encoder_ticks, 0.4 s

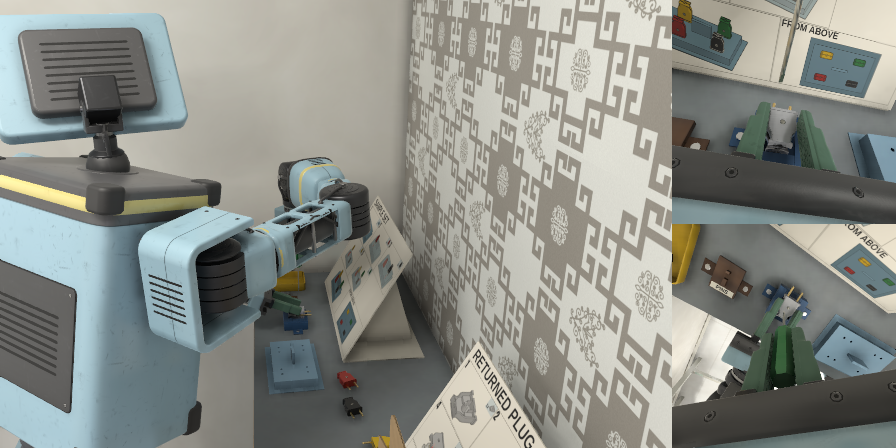R joints 105 10 -94 70 -86 88 -115, 534 -30 184, 0 0 -100, -9 -100 0, 18. L joints 29 8 -32 94 -139 41 -27, 520 -31 51, 57 -72 -39, -78 -62 -1, 29. Torso joints 499. Base. Camera -632 -897 812, 79 51 -35, 55 -84 1
3239,2160,976,2841,1066,3044,736,18,2383,2139,1678,3122,471,2515,1742,29,499,0,0,2048

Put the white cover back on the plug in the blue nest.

3239,2160,977,2841,1067,3044,736,0,2382,2144,1680,3125,477,2515,1741,0,499,0,0,2048
